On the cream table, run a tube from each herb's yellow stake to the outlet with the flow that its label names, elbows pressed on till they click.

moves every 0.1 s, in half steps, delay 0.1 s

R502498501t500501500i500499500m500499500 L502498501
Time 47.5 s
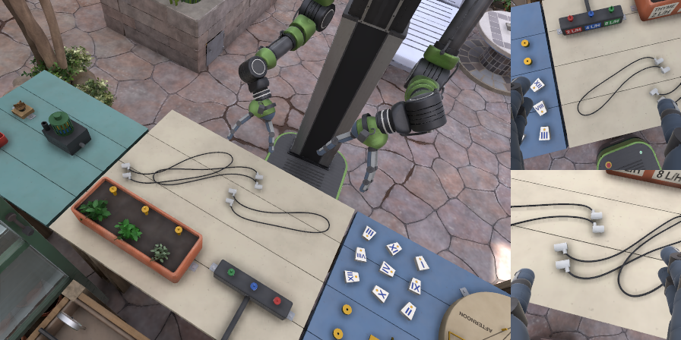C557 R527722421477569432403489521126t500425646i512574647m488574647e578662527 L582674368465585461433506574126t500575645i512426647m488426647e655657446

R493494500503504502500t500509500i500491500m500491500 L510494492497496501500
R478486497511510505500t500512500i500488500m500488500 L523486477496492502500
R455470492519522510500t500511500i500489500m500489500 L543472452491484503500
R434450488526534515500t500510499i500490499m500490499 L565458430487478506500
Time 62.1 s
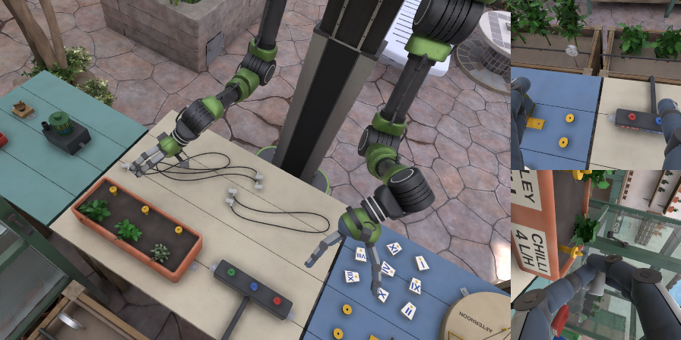C557 R444714378432523431514411456000t500491644i512500645m488515647e529694482 L573678299478563426409514539126t500575645i512426647m488426647e621688403

R531478457560460542500
R529482458562462543500
R526486459564466542500
R524488458565466540500
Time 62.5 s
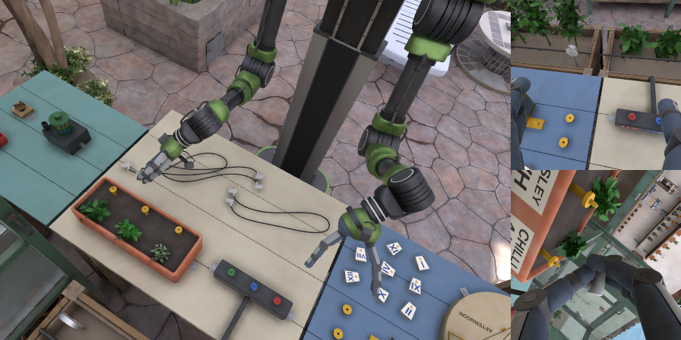C557 R450711371442532426545437437000t500491644i512499645m488515647e528693477 L573678299478563426409514539126t500575645i512426647m488426647e621688403

R520492459569470537500
R514496458569472535500
R508500460572476535500
R502506463573478533500
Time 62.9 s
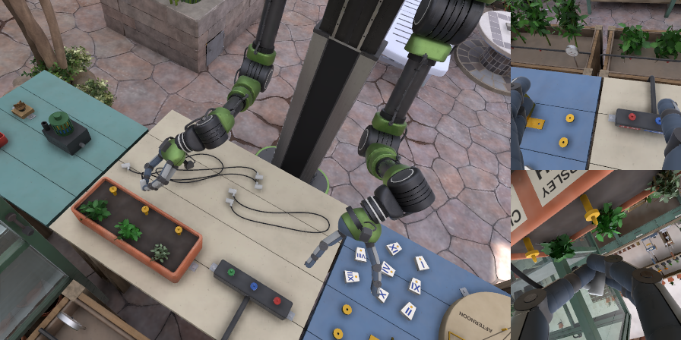C557 R453710364445548431566475430000t500491644i512499645m488515647e526691468 L573678299478563426409514539126t500575645i512426647m488426647e621688403

R497508465575482529500
R491512467575484525500
R486512473560490518500
R484514479544494510500
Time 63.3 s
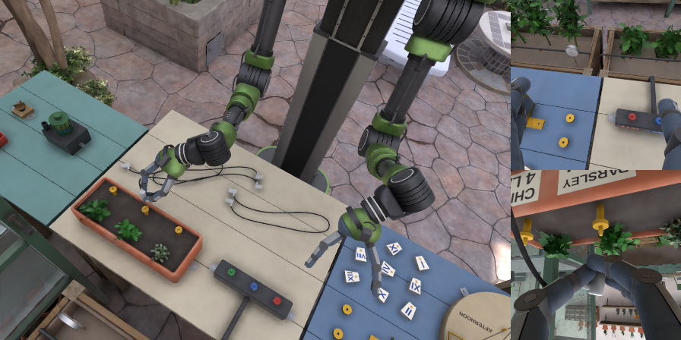C557 R452712358443564449575515435000t500491644i512499645m488515647e524686456 L573678299478563426409514539126t500575645i512426647m488426647e621688403

R488510488524498505500
hold
hold
hold
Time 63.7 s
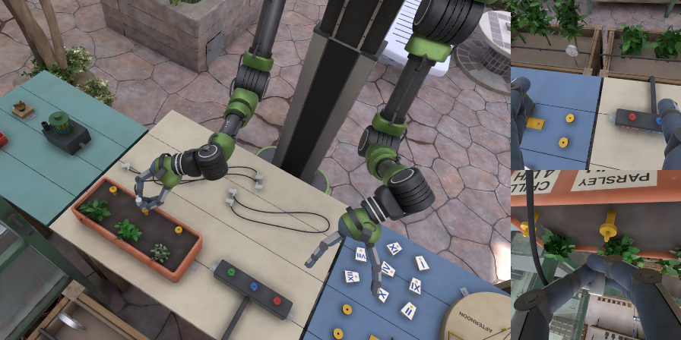C557 R450714356441569458575527439000t500491644i512499645m488515647e523684451 L573678299478563426409514539126t500575645i512426647m488426647e621688403

hold
hold
R505508507
R510518511499502497500
R514528513
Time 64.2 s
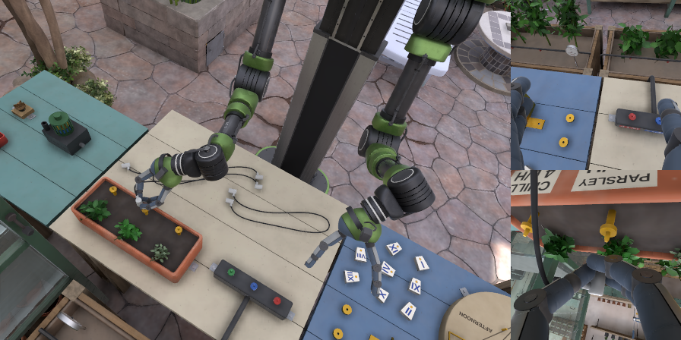C557 R450715356441569458575527439000t500491644i512499645m488515647e523684452 L573678299478563426409514539126t500575645i512426647m488426647e621688403

R510532511
R507528508
R505522504
R501516503
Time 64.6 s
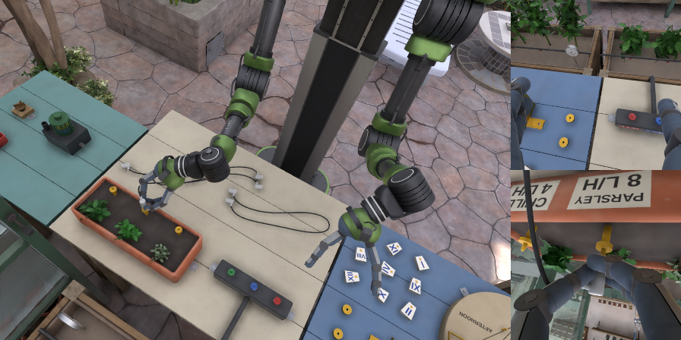C557 R452720358442570458575526439000t500491644i512499645m488515647e524685453 L573678299478563426409514539126t500575645i512426647m488426647e621688403

R501514503
R499512502
R501510503
hold
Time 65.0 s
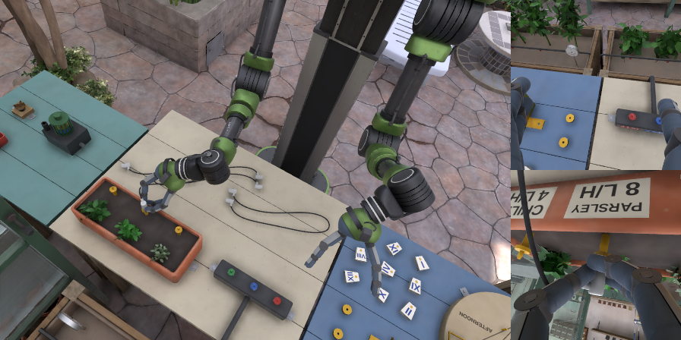C557 R452722358442570458575526439000t500491644i512499645m488515647e524685453 L573678299478563426409514539126t500575645i512426647m488426647e621688403

hold
hold
R499504502t500510496i500494497m500489496
R499508502t500517491i500489493m500484493
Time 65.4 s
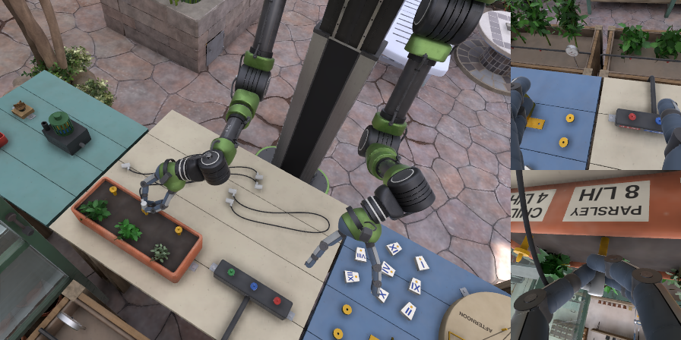C557 R452723358442570458575526439000t500491644i512499645m488515647e524685453 L573678299478563426409514539126t500575645i512426647m488426647e621688403

R499512502t500518491i500488493m500483493
R499516502t500521488i500486492m500480491
R499520502t500524486i500483490m500477489
R499522502t500526483i500481488m500473487
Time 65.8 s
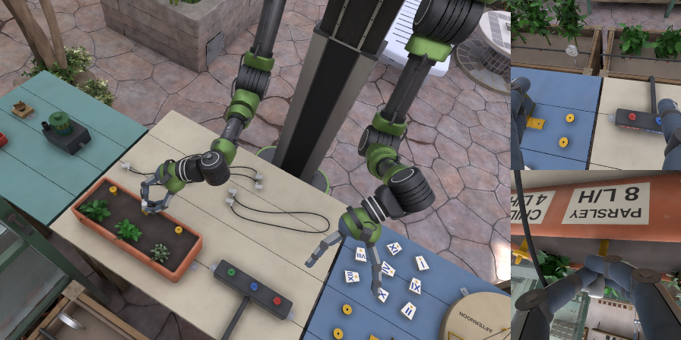C557 R452724358441569458575526439000t500494643i512497644m488514646e524685453 L573678299478563426409514539126t500575645i512426647m488426647e621688403

Rt500528480i500478485m500471485
Rt500528479i500478484m500470484
R497508501501500498500t500520487i500488491m500478489
R496504500t500499500i500510501m500494497
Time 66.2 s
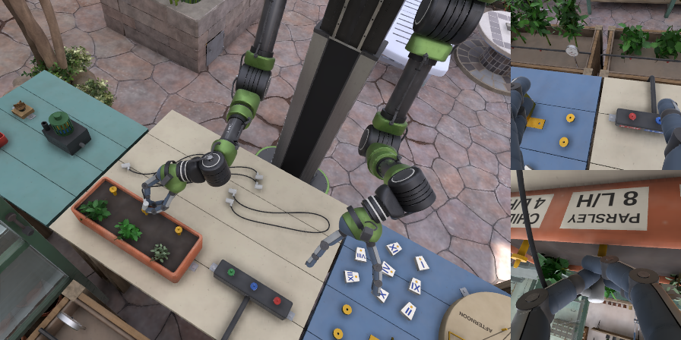C557 R453725358442569458575526439000t500503637i512491640m488509644e524685453 L573678299478563426409513539126t500575645i512426647m488426647e621688403

R489494504t500477510i500526508m500510504
R490490506t500476509i500526507m500512504
R494490508m500513504
R497494507
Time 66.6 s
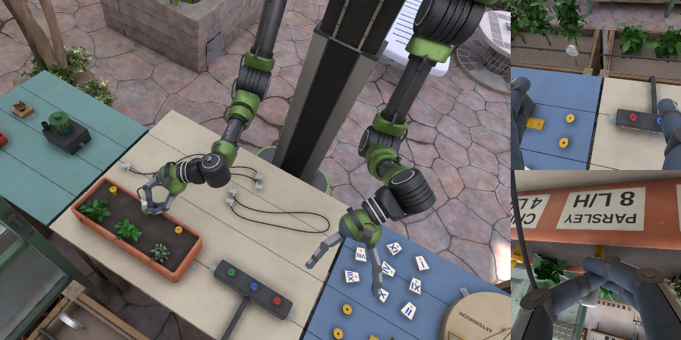C557 R453725358442570458575526439000t500499638i512498640m488515646e524685453 L573678299478563426409514539126t500575645i512426647m488426647e621688403

R507494508t500487505m500502501
R520492514498502499500m500499500
R524482516492510494500i500502501
R519468516484520488500
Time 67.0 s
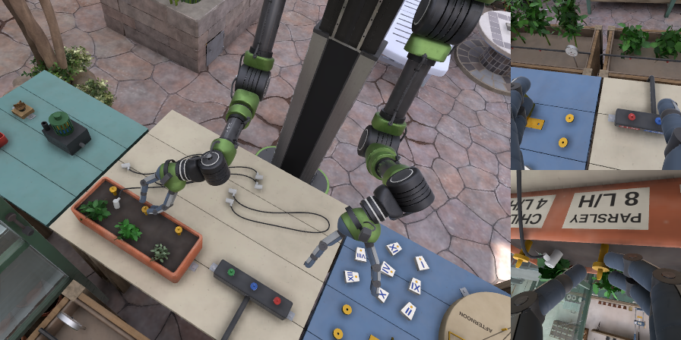C557 R454724359442570458574525438020t500481646i512517646m488519647e525686455 L573678299478563426409514539126t500575645i512426647m488426647e621688403

R508458511477528483500
R499456506476532482500
R491458500474532481500
R483460499474532481500
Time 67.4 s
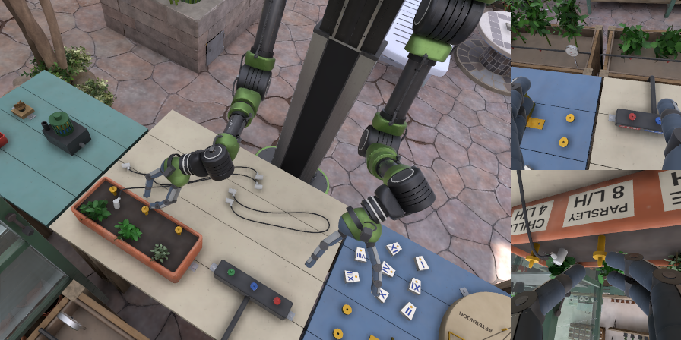C557 R455718360442570459566511426021t500481646i512518647m488519647e524685453 L573678299478563426409514539126t500575645i512426647m488426647e621688403

R475466497475532479500
R468472498475532479500
R465484499477528483500
R469494501481524484500
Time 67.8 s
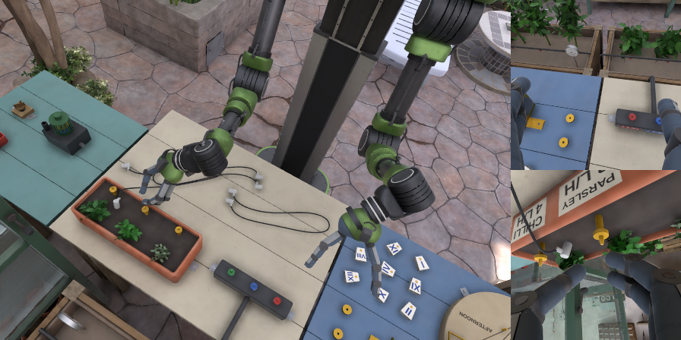C557 R451713360442571459552493415021t500481646i512518647m488519647e520682449 L573678299478563426409514539126t500575645i512426647m488426647e621688403

R477498502
R488498501494508495500
hold
hold
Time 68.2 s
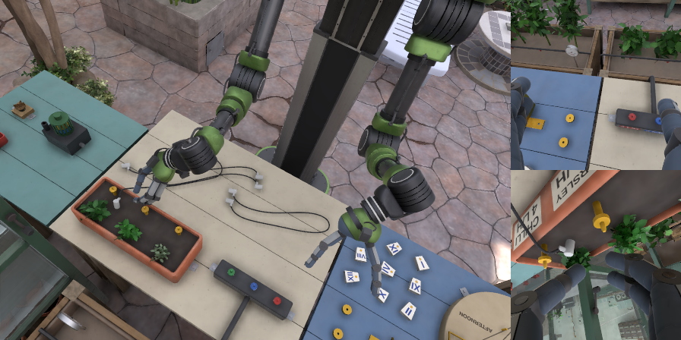C557 R448713359443571459544484412021t500481646i512518647m488519647e518680447 L573678299478563426409514539126t500575645i512426647m488426647e621688403

hold
R496496509498486499500t500499500i500501500
R490492515496472498500
R471492524494454495500
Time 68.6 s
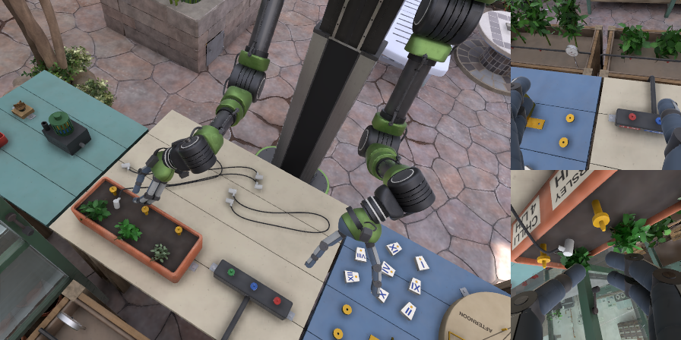C557 R447713360445571455548483414022t500480646i512519647m488519647e518682449 L573678299478563426409514539126t500575645i512426647m488426647e621688403

R453494529492440494500
R432500532491432496500
R419508530491430496500
R419516526489430495500
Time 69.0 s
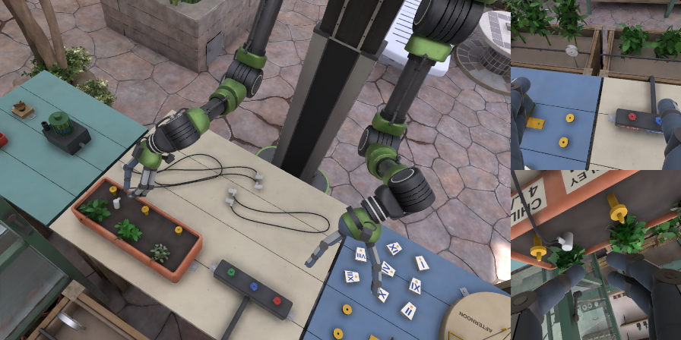C557 R439713363467570437574478437022t500480646i512519647m488519647e515686460 L573678299478563426409514539126t500575645i512426647m488426647e621688403

R425520522489432495500
R448518517490442497500
R467512513492456498500
R486508507496474500500
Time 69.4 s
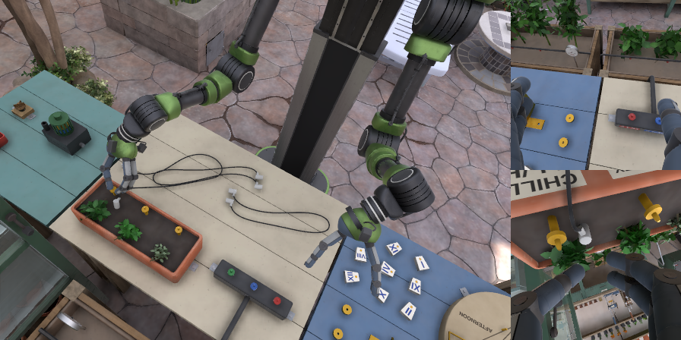C557 R429716366492567426590473466022t500480646i512519647m488519647e508685464 L573678299478563426409514539126t500575645i512426647m488426647e621688403

R496502505
hold
hold
hold
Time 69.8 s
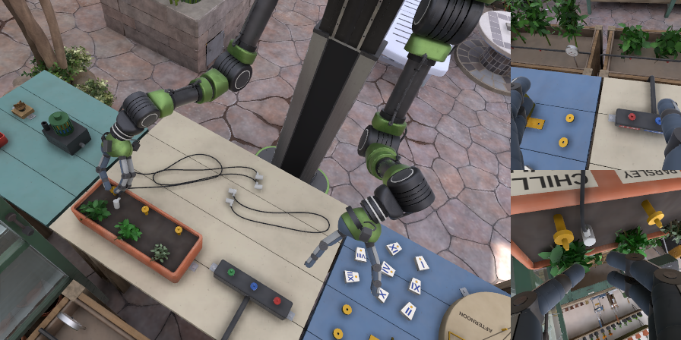C557 R429716366496567426592473471022t500480646i512519647m488519647e507685464 L573678299478563426409514539126t500575645i512426647m488426647e621688403

R500512496498498499500
R501524489
R500538482496494498500
R499546479
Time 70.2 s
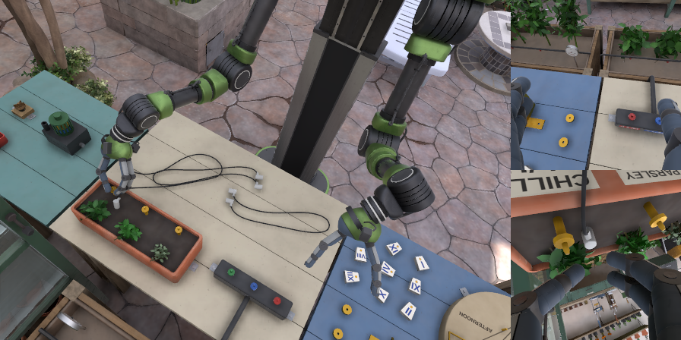C557 R428719364498566425592472473022t500480646i512519647m488519647e506685463 L573678299478563426409514539126t500575645i512426647m488426647e621688403

R500546482
R500540487498498499500
R502534487
R501528489
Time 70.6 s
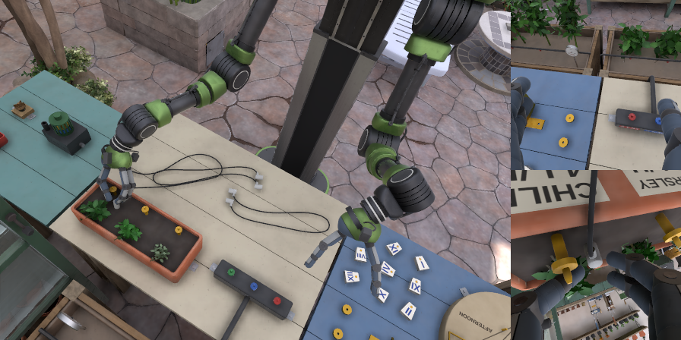C557 R428727362499565424592471475022t500480646i512519647m488519647e505684462 L573678299478563426409514539126t500575645i512426647m488426647e621688403

R502520492
hold
hold
Rt500497501
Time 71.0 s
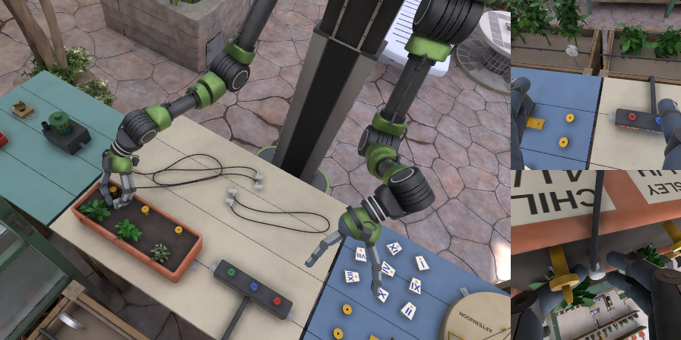C557 R428729360499565424592472475019t500482645i512519647m488519647e504683461 L573678299478563426409514539126t500575645i512426647m488426647e621688403

hold
Rt500503501i500494500m500494500
hold
Rt500504501m500494500
Rt500505500i500494500m500494500
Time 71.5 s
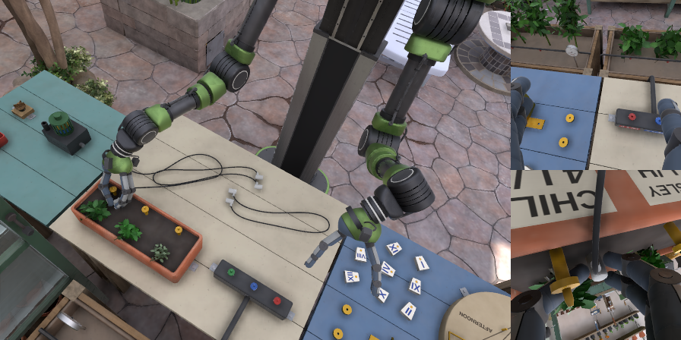C557 R428729360499565424592471475012t500486646i512515647m488514647e504683461 L573678299478563426409514539126t500575645i512426647m488426647e621688403

Rt500501500i500499500m500494500
Rm500494499
Rm500493499
Rt500506498i500494498m500497499
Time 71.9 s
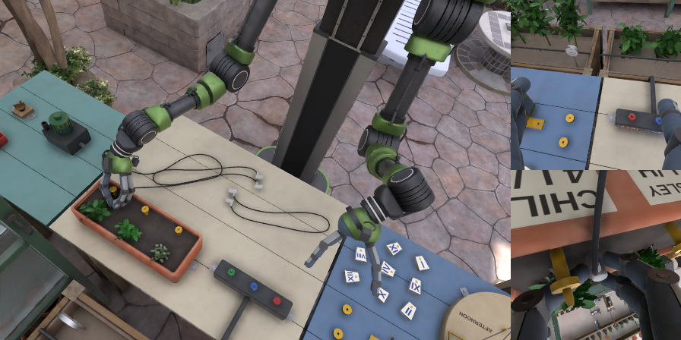C557 R428729360500565424592471475009t500486646i512514647m488508647e504683461 L573678299478563426409514539126t500575645i512426647m488426647e621688403

Rt500513495i500489496m500495497
Rt500519491i500485494m500492495
Rt500515493m500493496
Rt500511495i500487495m500497499
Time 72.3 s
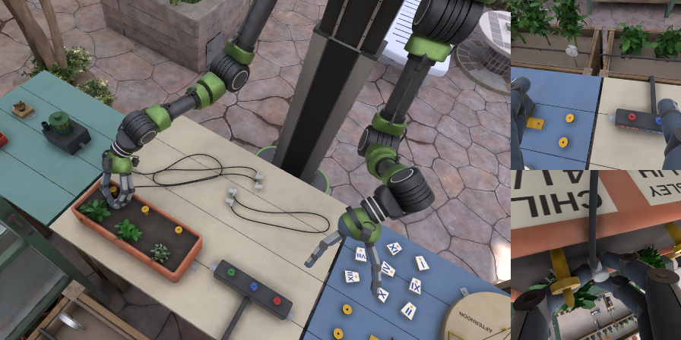C557 R428729360500565424592471475001t500490644i512515647m488503644e504683461 L573678299478563426409514539126t500575645i512426647m488426647e621688403

Rt500509496i500485494m500500501
hold
hold
R501484503
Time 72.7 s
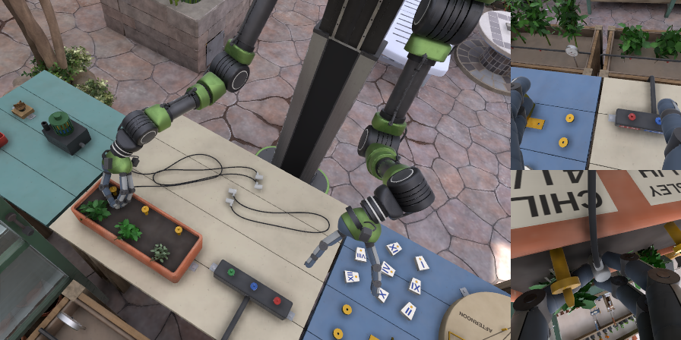C557 R428729360500565424592471475002t500490644i512515647m488504645e504683461 L573678299478563426409514539126t500575645i512426647m488426647e621688403

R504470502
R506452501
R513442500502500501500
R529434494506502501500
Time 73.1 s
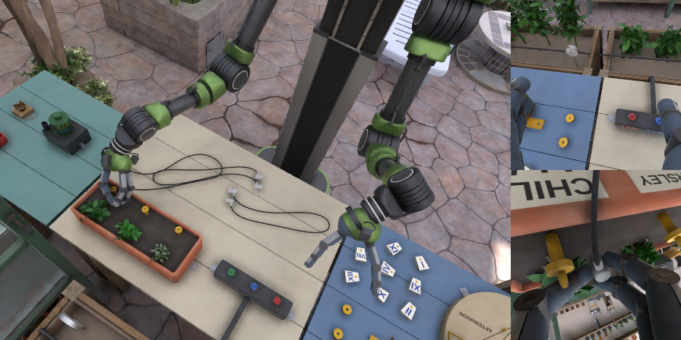C557 R429724360499565424592471475002t500491644i512515647m488504645e505683461 L573678299478563426409514539126t500575645i512426647m488426647e621688403

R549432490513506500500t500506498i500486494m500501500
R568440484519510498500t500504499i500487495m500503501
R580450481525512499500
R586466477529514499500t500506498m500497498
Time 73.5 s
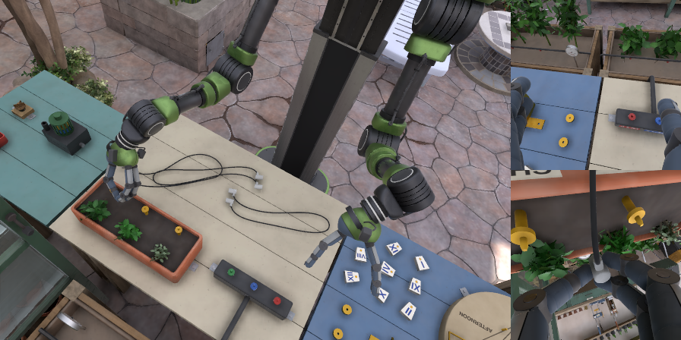C557 R438714358497572430591473468003t500490645i512514647m488506646e508684459 L573678299478563426409514539126t500575645i512426647m488426647e621688403

R586478479532514498500t500509496i500486494m500495497
R568490484529512496500t500507497i500488495m500496498
R543498489523510498500t500505498i500489496m500499500
R520500496514506498500t500507497i500487495
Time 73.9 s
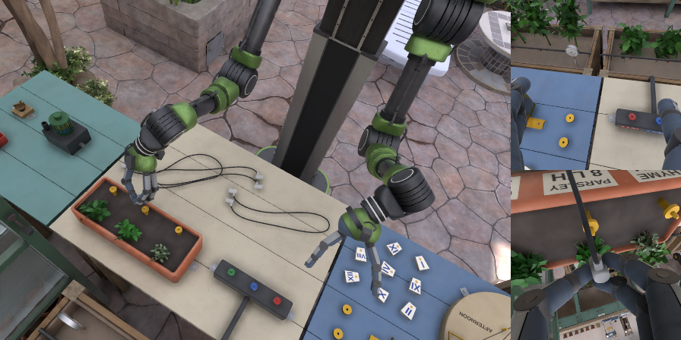C557 R449712355493582443588478458002t500490644i512514647m488503644e511682452 L573678299478563426409514539126t500575645i512426647m488426647e621688403

Rt500508496i500486494m500498499
Rt500509496i500485494m500497499
hold
Rm500498499
